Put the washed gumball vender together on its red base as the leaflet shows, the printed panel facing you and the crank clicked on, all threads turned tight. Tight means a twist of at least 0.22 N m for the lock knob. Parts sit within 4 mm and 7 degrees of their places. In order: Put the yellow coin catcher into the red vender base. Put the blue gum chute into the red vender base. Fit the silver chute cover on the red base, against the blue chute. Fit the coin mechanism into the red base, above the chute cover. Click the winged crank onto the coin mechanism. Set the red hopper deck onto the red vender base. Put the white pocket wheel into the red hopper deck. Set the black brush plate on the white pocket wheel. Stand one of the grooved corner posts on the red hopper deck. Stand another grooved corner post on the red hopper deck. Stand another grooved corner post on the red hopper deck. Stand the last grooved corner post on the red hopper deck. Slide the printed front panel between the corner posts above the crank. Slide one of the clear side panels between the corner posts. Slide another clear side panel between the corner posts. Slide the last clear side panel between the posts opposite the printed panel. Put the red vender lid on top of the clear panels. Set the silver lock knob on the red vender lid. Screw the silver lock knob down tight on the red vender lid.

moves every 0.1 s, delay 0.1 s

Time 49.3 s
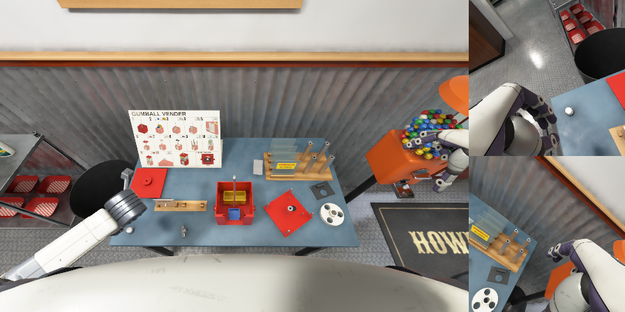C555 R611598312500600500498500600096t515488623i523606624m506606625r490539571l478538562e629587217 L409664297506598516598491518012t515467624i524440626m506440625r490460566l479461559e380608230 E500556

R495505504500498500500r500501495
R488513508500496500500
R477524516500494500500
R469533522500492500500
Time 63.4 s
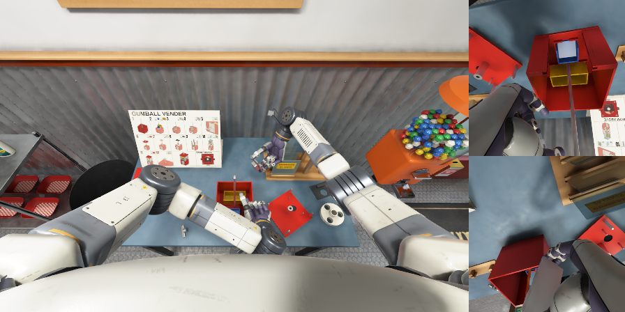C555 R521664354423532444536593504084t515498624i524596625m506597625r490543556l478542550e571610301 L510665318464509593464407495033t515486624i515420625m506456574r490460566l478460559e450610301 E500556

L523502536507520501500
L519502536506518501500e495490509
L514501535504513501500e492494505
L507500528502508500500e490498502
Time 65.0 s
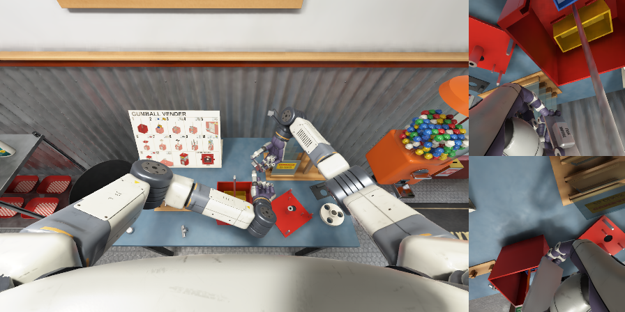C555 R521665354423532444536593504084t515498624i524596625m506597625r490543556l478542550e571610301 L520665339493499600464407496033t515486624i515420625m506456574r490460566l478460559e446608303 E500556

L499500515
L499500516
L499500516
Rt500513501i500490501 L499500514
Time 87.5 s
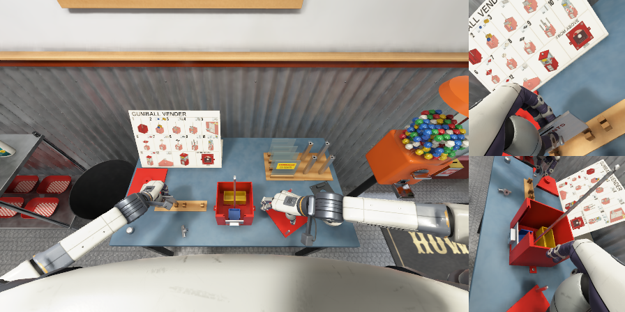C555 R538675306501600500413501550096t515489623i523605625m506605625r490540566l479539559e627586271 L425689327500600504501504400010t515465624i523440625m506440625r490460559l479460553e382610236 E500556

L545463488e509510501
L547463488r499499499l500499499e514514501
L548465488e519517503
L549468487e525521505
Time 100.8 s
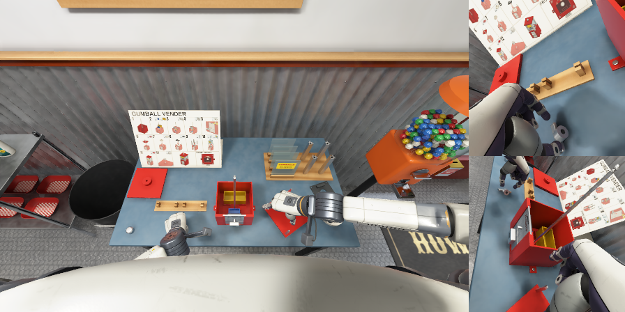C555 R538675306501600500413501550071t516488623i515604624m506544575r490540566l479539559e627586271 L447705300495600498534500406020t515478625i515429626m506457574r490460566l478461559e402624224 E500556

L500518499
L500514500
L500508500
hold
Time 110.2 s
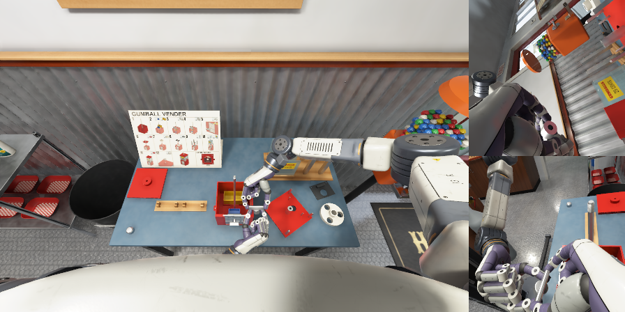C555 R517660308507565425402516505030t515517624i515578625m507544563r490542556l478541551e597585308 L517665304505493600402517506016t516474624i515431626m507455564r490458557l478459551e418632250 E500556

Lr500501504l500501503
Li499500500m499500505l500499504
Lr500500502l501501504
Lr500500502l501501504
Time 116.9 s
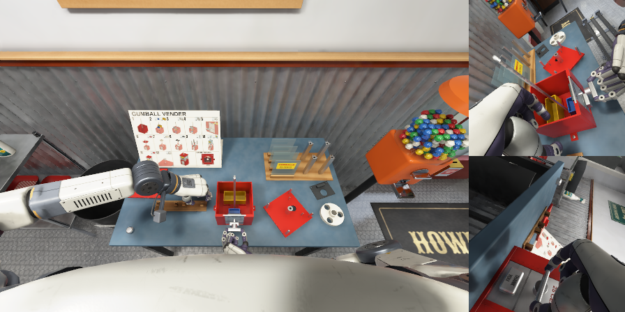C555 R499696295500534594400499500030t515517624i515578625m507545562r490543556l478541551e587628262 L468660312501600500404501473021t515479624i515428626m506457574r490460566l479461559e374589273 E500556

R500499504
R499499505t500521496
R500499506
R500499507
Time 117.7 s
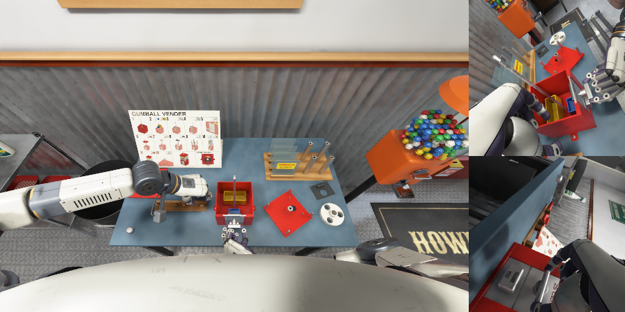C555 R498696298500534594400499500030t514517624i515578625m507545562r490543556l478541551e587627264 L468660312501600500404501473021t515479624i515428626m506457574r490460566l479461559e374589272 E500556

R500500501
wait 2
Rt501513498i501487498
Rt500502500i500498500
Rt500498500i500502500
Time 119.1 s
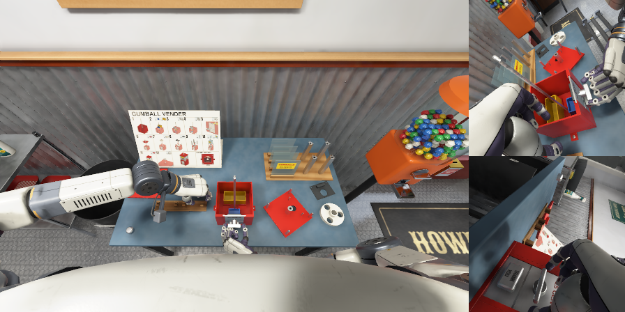C555 R498696299500534594400499500038t515510624i515583625m507543573r490540562l479539556e587627264 L468660312501600500404501473021t515479624i515428626m506457574r490460566l479461559e374589272 E500556

hold
Rm500500501r500500502l500500501
Rr500500502l500500501
R500501498502500499500r500501501
R500502496504500498500r500501501l500501501
R499505492507500496500
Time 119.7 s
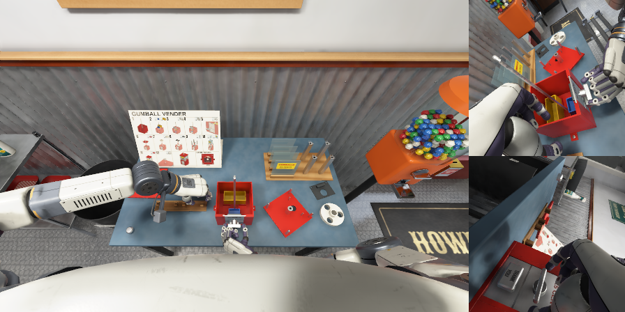C555 R499696299500533594400499500038t515510624i515583625m506543574r490539565l479538559e587627264 L468660312501600500404501473021t515479624i515428626m506457574r490460566l479461559e374589272 E500556

R499505490510500495500
R500506490509500495500
R500504491507500496500
R500503495504500498500
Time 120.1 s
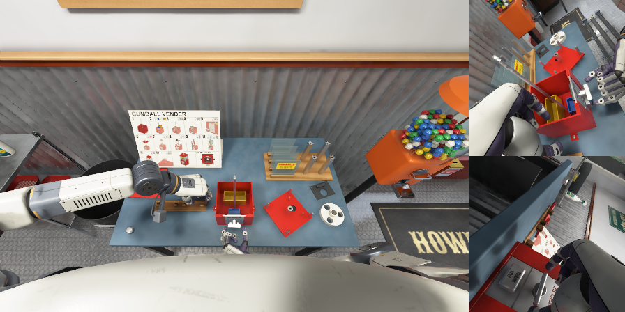C555 R498697296501524597400504500038t515510624i515583625m506543574r490540566l479539560e584629261 L468660312501600500404501473021t515479624i515428626m506457574r490460566l479461559e374589272 E500556

hold
R500500500501500500500
Rt500503500i500497500
R500500500t500512500i500488500
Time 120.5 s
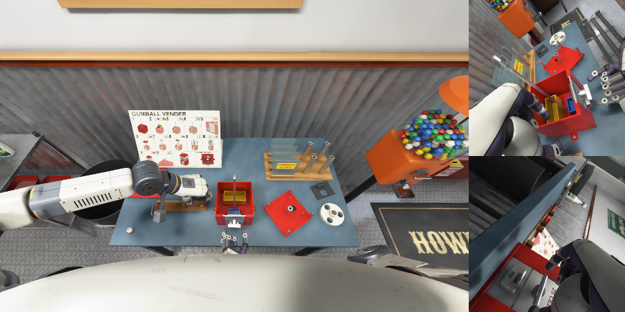C555 R498698294502519598400507500038t515510624i515583625m506543574r490540566l479539560e582630260 L468660312501600500404501473021t515479624i515428626m506457574r490460566l479461559e374589272 E500556

Ri500488500
Rt500510500i500488500
Rt500510500i500489500
Rt500509500i500494500
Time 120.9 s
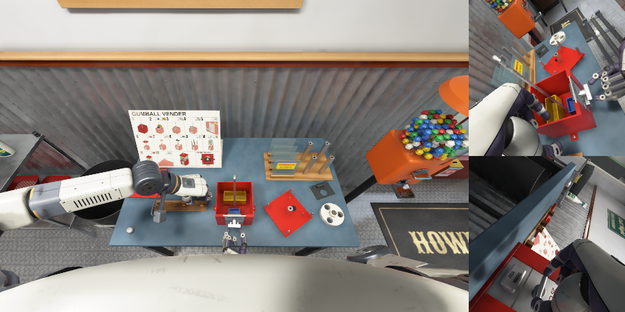C555 R499698294502519598400507500019t515522625i515569626m507543574r490540566l479539560e582630260 L468660312501600500404501473021t515479624i515428626m506457574r490460566l479461559e374589272 E500556

Rt500504500i500495500
hold
Rt500505498i501492498m500500499r500500499l500500499
R500500501t500502499i501497499m499500500r499500500l501500500
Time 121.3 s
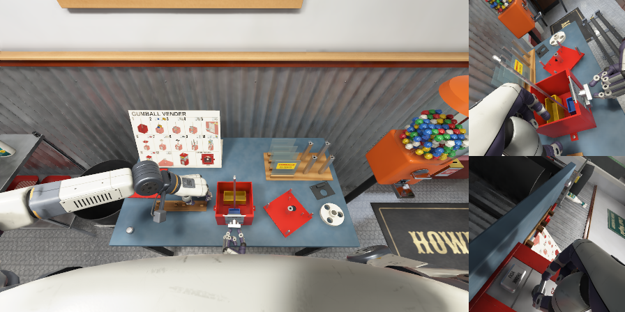C555 R498698294502519598400507500010t515528625i515563626m507543574r490540566l479539560e582630260 L468660312501600500404501473021t515479624i515428626m506457574r490460566l479461559e374589272 E500556

R500500503t500501500i500501500
R500499504498500501500r500500501l500500501
R500498505496500501500
R500496505492501503500
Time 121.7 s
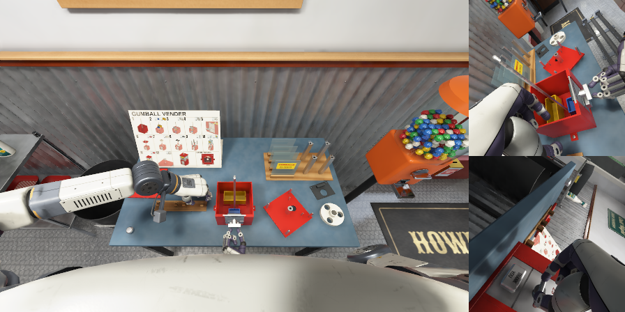C555 R498698295501520598400506500007t515530624i516561625m506544574r490540566l479539560e582630260 L468660312501600500404501473021t515479624i515428626m506457574r490460566l479461559e374589272 E500556

R500495506489501504500
R501494506490501504500
R500495508493501503500i499502500
R501497510496501502500t499501500
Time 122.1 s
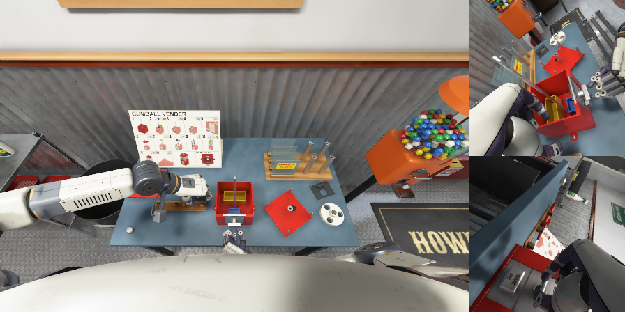C555 R498697296501531595400502501007t516530624i516561625m506544574r490540566l478539560e586628262 L468660312501600500404501473021t515479624i515428626m506457574r490460566l479461559e374589273 E500556

R501498512
R501499513t498501500i499503501
R500499514t498502499i499500500
Rt499506499i500496499m501500498r500500498l500500498
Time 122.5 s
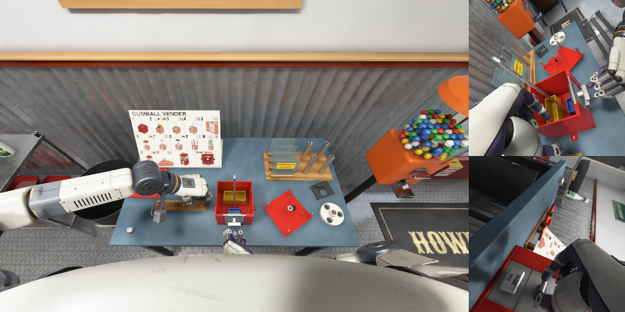C555 R498697297501536593400501501007t516531624i516562625m506544574r490540566l478539560e587628263 L468660313501600500404501473021t515479624i515428626m506457574r490460566l479461559e374589273 E500556

Rt500511497i501492497m501500497r500500497l501500497
R501499514t500514496i501490497m500500497r500500497
Rm500500497r500500497l501501497
Rt498510497i500497499m500500497r500500497
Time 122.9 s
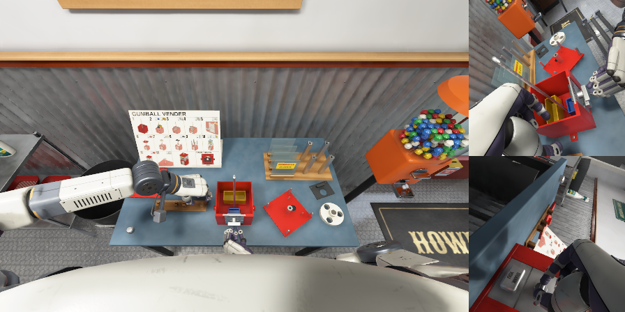C555 R499696297502536593400501502001t518533623i517554622m506544572r490540564l479539557e587628263 L468660313501600500404501473021t515479624i515428626m506457574r490460566l479461559e374589273 E500556

R498500509t496494502i498511503m500500502r500500502l500500502 L499501498
R497499504t496492503m500499504r500500502l500500503e498500505 L498501489
R498499503t495492503l500500502 L498501487
Rt495492502i499507502m500500502r500500502l500500502 L499501492
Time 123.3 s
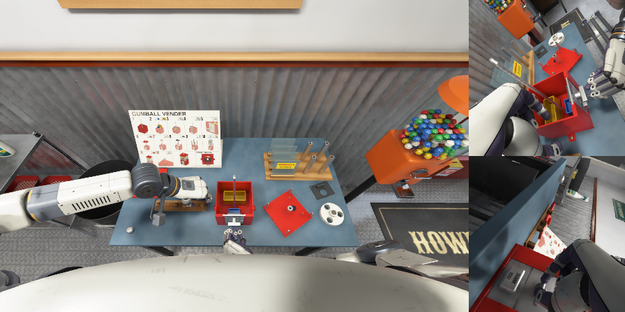C555 R498696297502535594400501502002t518534624i516558624m506543573r490540564l479540558e587627263 L468660309501600500404501473021t515479624i515428626m506457574r490460566l479461559e374589272 E500556

R501500504t494493501i499505502
Rt494493501i499505502l500499501
Rt494494501
Ri499505501
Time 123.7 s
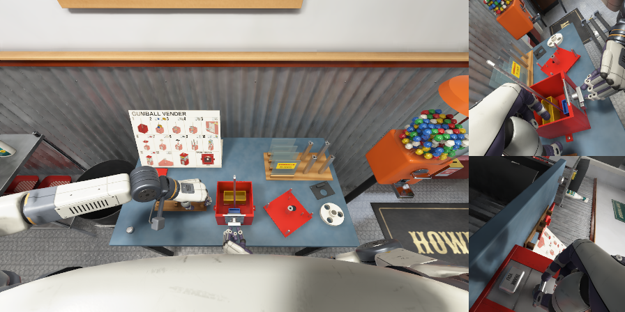C555 R498696296501535594400500501007t515531625i515562625m506543574r490540566l479539560e587627263 L468660308501600500404501473021t515479624i515428626m506457574r490460566l479461559e373589271 E500556

Rt496495500
R500500501500500500500
hold
hold
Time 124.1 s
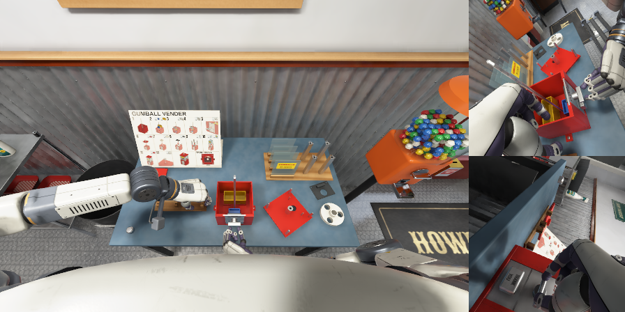C555 R498696296501535594400500501011t513528625i515564626m506543574r490540566l479539560e587627263 L468660308501600500404501473021t515479624i515428626m506457574r490460566l479461559e373589270 E500556

Rt501501500
Rt502502500i500501500
R500500499t503503500 L496500497
R500500494 L491499493
R500494487t502503500i499500500 L482500487
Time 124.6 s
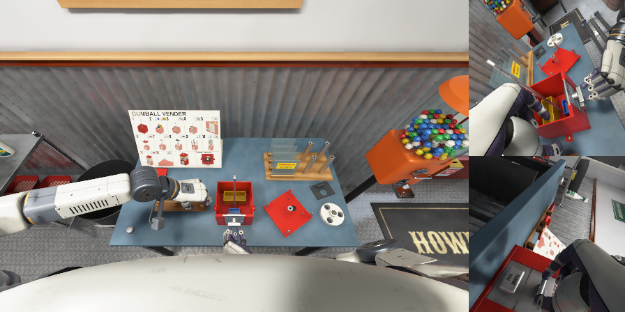C555 R498696296501535594400500501011t513528625i515565626m506543575r490540566l479539560e587627263 L468660308501600500404501473021t515479624i515428626m506457574r490460566l479461559e373588270 E500556

R499485481i500498500 L473500480
R499475482 L466500475
R500468488 L464499472
R500466495 L468500476
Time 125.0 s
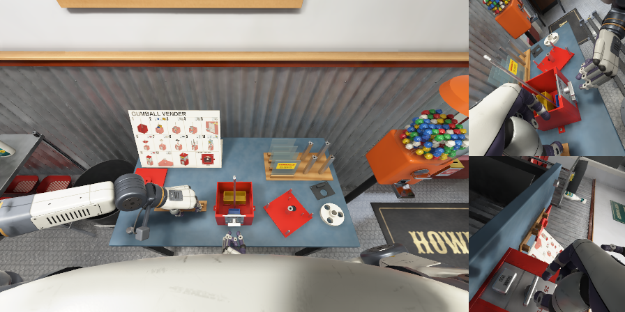C555 R498691290501536593400500501008t515531625i515564626m506543574r490540566l479539560e590627260 L459660301501600500404501473021t515479624i515428626m506457574r490460566l479461559e367582262 E500556

R501467499e513493503 L476500482
R500475501 L485501490
L493500496
hold
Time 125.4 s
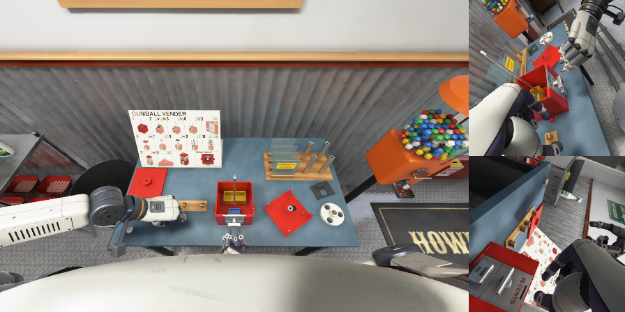C555 R499679289501536593400500501007t515531625i515563626m506543574r490540566l479539560e595624261 L449660293501600500404501473021t515479624i515428626m506457574r490460566l479461559e362573254 E500556

R500500500
hold
B500499500
L500500500 B500491500
B500477500
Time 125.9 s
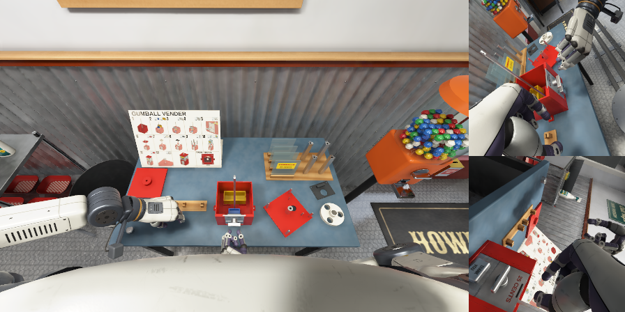C555 R498678289501535594400500501007t515531625i515563626m506543574r490540566l479539560e595624261 L448660293501600500404501473021t515479624i515428626m506457574r490460566l479461559e362572253 E500556

B499461500
B499448500
B500441501
B500441501
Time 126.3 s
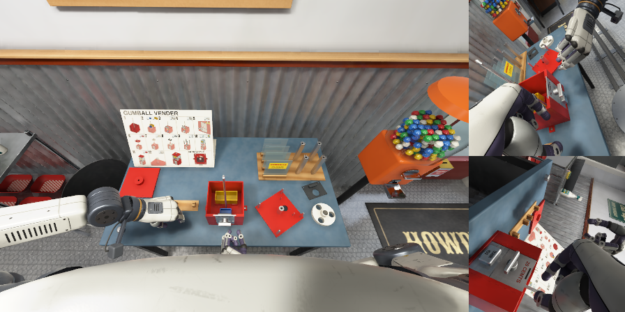C555 R499678289502535594400501501007t515531625i515563626m506543574r490540566l479539560e597624260 L449660293501600500404501473021t515479624i515428626m506457574r490460566l479461559e363572253 E500556

B499448500
B500461500
B500476500
hold
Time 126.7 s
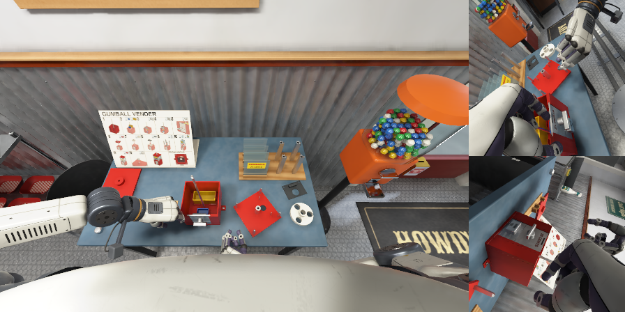C555 R497678289501535594400500501007t515531625i515563626m506543574r490540566l479539560e595624261 L447659293500600500404500473021t515479624i515428626m506457574r490460566l479461559e361572253 E500556

hold
hold
hold
hold
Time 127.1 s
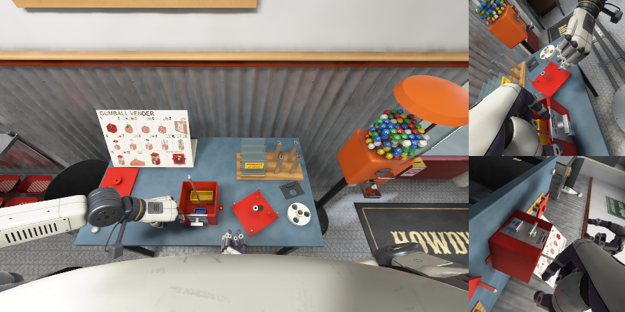C555 R499678289501535594400500501007t515531625i515563626m506543574r490540566l479539560e596624261 L448660293501600500404501473021t515479624i515428626m506457574r490460566l479461559e362572253 E500556

hold
hold
hold
hold
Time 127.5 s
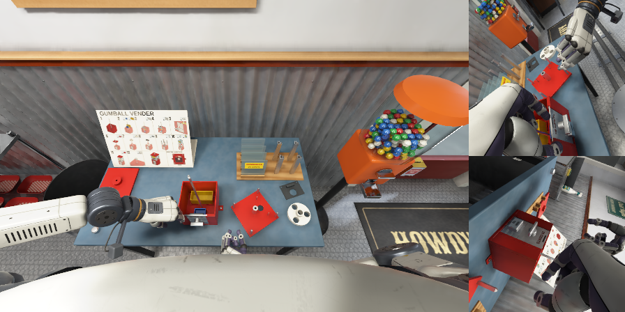C555 R498678289501535594400500501007t515531625i515563626m506543574r490540566l479539560e594624260 L448660293500600500404500473021t515479624i515428626m506457574r490460566l479461559e361572253 E500556

hold
hold
Li500499500
Lt499506501i501492501m500500508
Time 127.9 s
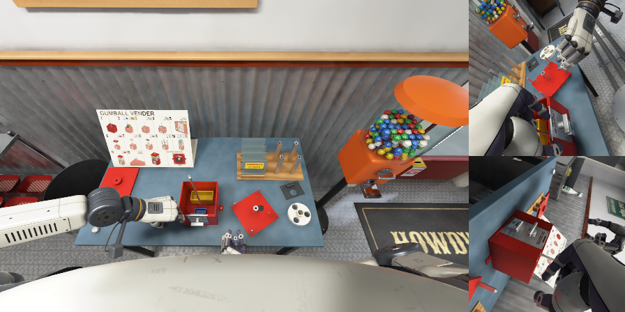C555 R499678289501535594400500501007t515531625i515563626m506543574r490540566l479539560e595624260 L448660293501600500404501473021t515479624i515428626m506457574r490460566l479461559e362572253 E500556

Lt499517502i502481502m499492528
Lt500526500i505473500m498465546
Lt500527497i505479498m499444540
Li503485497m501449522
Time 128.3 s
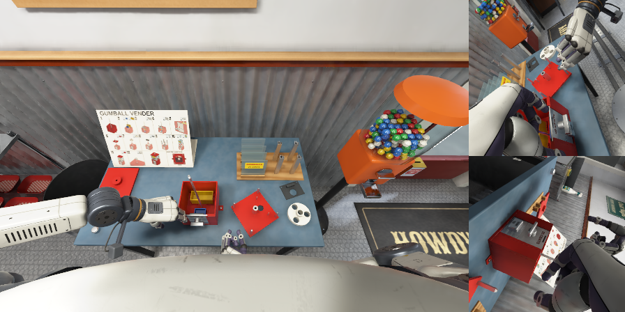C555 R498678289501535594400500501007t515531625i515563626m506543574r490540566l479539560e595624261 L448660293501600500404501473041t515490626i517414628m505454594r490460566l479461559e362572253 E500556

Lt500509498i504493498m502469504
Lm501487499
hold
Lm500498500
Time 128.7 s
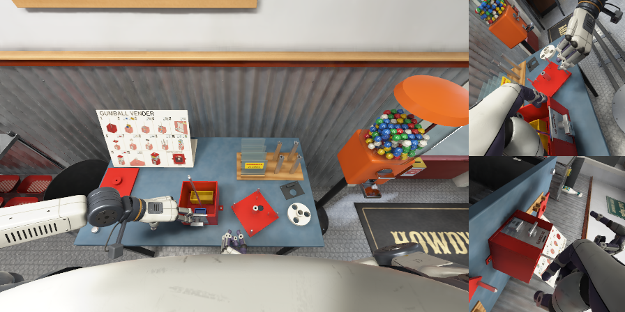C555 R498678289501535594400500501007t515531625i515563626m506543574r490540566l479539560e595624260 L448660293501600500404501473096t515512623i522396625m506397626r490460566l479461559e362572253 E500556

R503500499 L503501501499499500500t500486501i500510501m500510500
R512500495 L510505504498496501500t500488501i500512501m500512500
R525500490 L521510508496491502500t500486501i500513501m500512500
R538500486 L532515512493487503500t500488500i500511500m500512500
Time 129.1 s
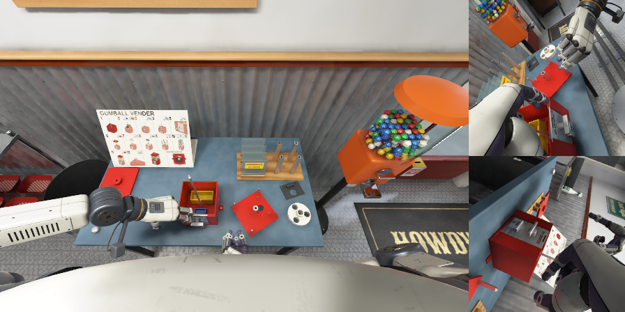C555 R499678289501535594400500501007t515531625i515563626m506543574r490540566l479539560e597624260 L449660293501600499404500473090t515505624i523401626m506399625r490460566l479461559e363574254 E500556

R548500483 L541518515491483504500t500487500i500511500m500512500
R553500480e535476491 L545520517490482504500t500488500i500510500m500512500
R554501479e533474492 L545520517490481504500t500499500i500499500m500501500
R553500480e530473492 L545521517490481504500t501494500i500502500m500503500r500500499l500500499
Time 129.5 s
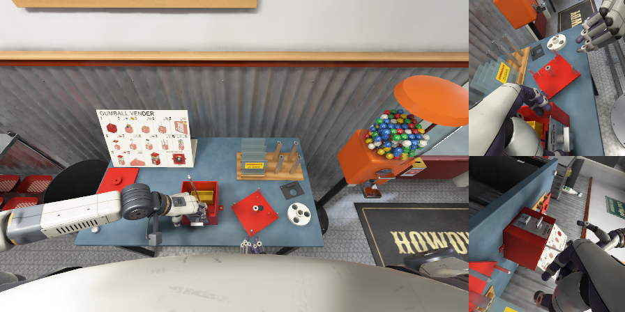C555 R516678282501536593400500501007t515531625i515563626m506543574r490540566l479539560e608616257 L463667298497599487412492454056t515488624i523417626m506417625r490460566l479461559e371591263 E500556

R548500482e526476491 L543520517491481504500t500498500i500504500m500504500r500500501l500499500
R539500485 L544521517491482504500t500497500i500504500r500500501
R527501490 L542519516491482504500i500504500l500500501
R514500495 L540519515491482505500t500493499i500503499m500503499r500500499l500500499
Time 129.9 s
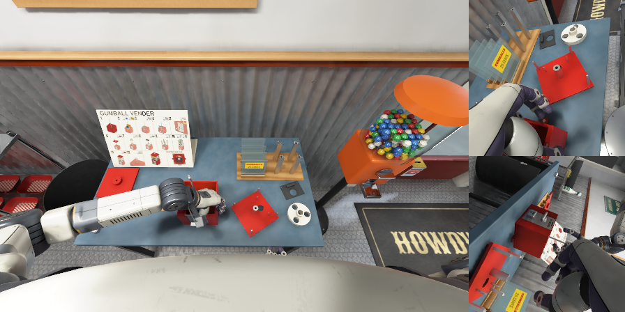C555 R535678275501536593400500501007t515531625i515563626m506543574r490540566l479539560e619607254 L480675305497596473427480435049t515484624i523420626m506421625r490460566l478461559e388607272 E500556

L536517514492481504500t500499500i500502500m500501500r500500499l501500500
L530515512495481501500t500501500
L523512508499481498500
R499500500 L518509506503480496500
